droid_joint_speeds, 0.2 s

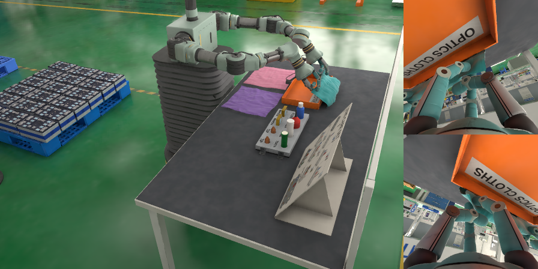R joints 88 13 -86 64 -147 81 123, 751 -74 79, 61 0 -80, 0 100 0, 10, tips 0 24 112, 10 6 147, -4 -2 143. L joints 86 19 -83 67 -149 82 119, 752 118 80, 61 0 -79, 0 100 0, 12, tips 0 -26 107, 8 -4 146, -7 -1 146. Torso joints 253. Base. Camera 1060 -1712 990, -43 69 -58, 88 47 -9

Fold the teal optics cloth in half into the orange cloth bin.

[-0.02, 0.09, -0.03, 0.25, -0.01, 0.13, 0.09, 1.00, 0.000, 0.000, 0.006, 0.000, 0.000, 0.000, 0.000, 0.000, 0.000, -0.03, 0.10, -0.02, 0.27, -0.02, 0.12, 0.11, 1.00, 0.000, 0.000, 0.007, 0.000, 0.000, 0.000, 0.000, 0.000, 0.000, 0.000, 0.000, 0.000, 0.00]
